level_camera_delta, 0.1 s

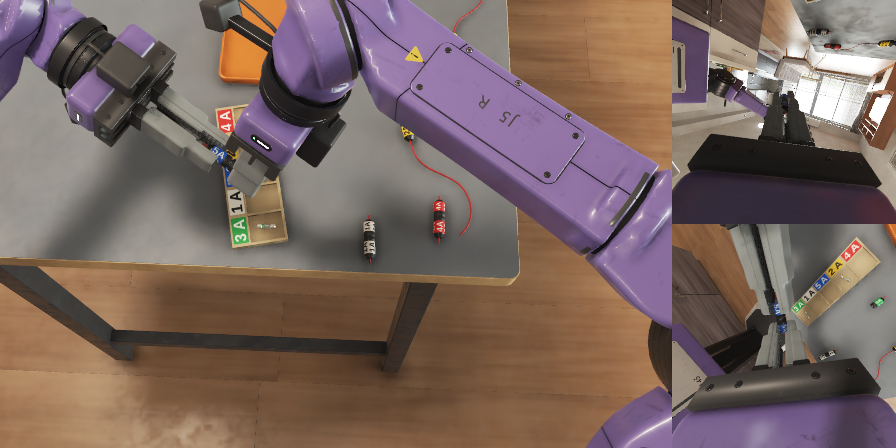R -79 611 287, -39 91 -12, 43 30 85, 11. L -117 605 309, 80 31 -51, 52 4 85, 11. Camera 769, 0 93 36, 100 0 0

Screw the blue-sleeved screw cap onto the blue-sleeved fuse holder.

R500501502471490518489 L500500499564524459489
